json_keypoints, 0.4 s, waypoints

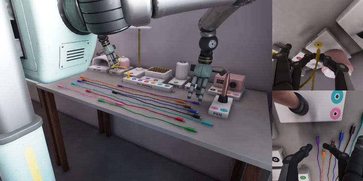R 552 -366 844, -3 3 -100, -100 -5 2, 28, tips 0 -24 145, 23 103 129, 0 22 146, -23 103 129. L 731 295 861, 22 -31 -92, 77 64 -3, 4, tips 0 13 143, 23 -78 145, 0 -9 146, -23 -84 143. Base. Camera -255 -529 1180, 77 50 -39, 54 -84 -1
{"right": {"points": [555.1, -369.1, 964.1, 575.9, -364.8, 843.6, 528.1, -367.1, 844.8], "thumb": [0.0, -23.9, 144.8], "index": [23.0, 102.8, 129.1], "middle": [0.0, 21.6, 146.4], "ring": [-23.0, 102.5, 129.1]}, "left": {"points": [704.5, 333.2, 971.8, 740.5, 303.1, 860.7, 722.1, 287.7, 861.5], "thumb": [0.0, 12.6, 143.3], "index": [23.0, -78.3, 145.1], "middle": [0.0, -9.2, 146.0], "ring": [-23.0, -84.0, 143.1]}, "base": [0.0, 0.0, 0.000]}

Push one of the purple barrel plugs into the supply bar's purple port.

{"right": {"points": [554.3, -366.3, 944.6, 576.2, -366.1, 824.3, 528.5, -367.5, 825.0], "thumb": [0.0, -25.0, 144.7], "index": [23.0, 101.9, 129.7], "middle": [0.0, 20.9, 146.4], "ring": [-23.0, 103.3, 128.8]}, "left": {"points": [704.3, 333.8, 971.4, 739.0, 302.4, 860.5, 723.6, 289.7, 861.1], "thumb": [0.0, -25.2, 115.9], "index": [23.0, -77.9, 145.2], "middle": [0.0, 43.8, 94.3], "ring": [-23.0, -88.4, 140.1]}, "base": [-0.2, 0.2, 0.000]}
